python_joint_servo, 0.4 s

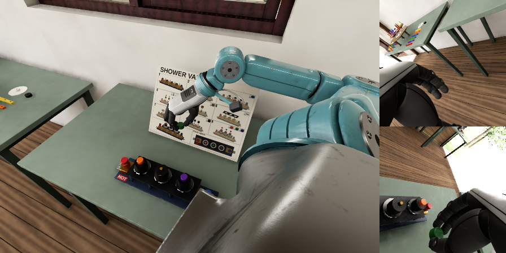R joints -47 65 52 135 86 -59 -29, 328 -369 242, 18 -10 -98, 66 75 5, 14, tips 15 33 124, 24 62 125, 6 63 125. L joints 54 99 -81 125 72 -25 7, 341 390 154, 0 0 -100, -90 44 0, 56, tips 15 -11 124, 24 -82 126, 6 -83 125. Torso joints 408. Base. Head -55 46. Camera 84 -66 626, 40 -57 -71, -82 -57 0
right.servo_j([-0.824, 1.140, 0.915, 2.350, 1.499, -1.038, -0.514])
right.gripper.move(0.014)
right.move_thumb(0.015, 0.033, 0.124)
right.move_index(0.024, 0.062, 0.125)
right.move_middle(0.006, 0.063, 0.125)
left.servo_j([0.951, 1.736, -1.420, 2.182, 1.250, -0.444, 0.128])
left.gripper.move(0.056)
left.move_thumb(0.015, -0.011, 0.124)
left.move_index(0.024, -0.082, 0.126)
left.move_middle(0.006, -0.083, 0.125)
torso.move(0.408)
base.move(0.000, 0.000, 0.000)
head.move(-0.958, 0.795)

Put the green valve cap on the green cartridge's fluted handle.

right.servo_j([-0.798, 1.455, 0.527, 2.388, 1.294, -0.675, -0.355])
right.gripper.move(0.000)
right.move_thumb(0.016, 0.044, 0.120)
right.move_index(0.023, 0.057, 0.124)
right.move_middle(0.006, 0.056, 0.123)
left.servo_j([0.951, 1.735, -1.421, 2.181, 1.252, -0.443, 0.126])
left.move_thumb(0.016, -0.011, 0.124)
